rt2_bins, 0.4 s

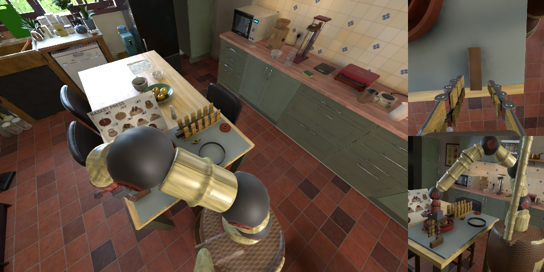R 332 478 102, -1 1 -100, -97 -25 1, 46. Base. Camera 43 175 911, 53 -19 -82, -33 -94 1

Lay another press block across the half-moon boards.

0 128 127 107 128 127 128 166 128 128 128
